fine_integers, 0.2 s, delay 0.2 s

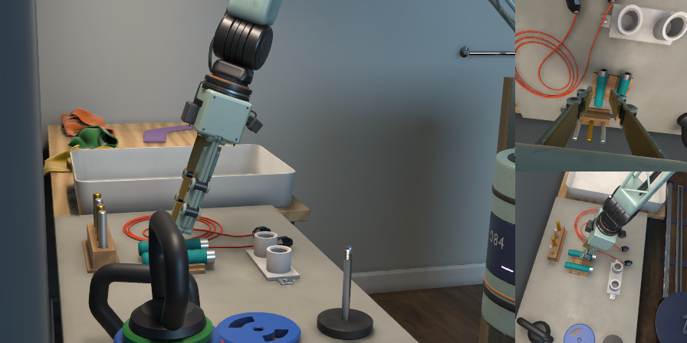R 750 -111 82, 32 0 -95, 2 100 0, 44. Camera 999 1249 494, -27 -94 -23, -96 27 2
74979,-11086,8226,283,28171,-5,4446

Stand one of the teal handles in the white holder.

75391,-11270,7402,278,28251,-68,4445
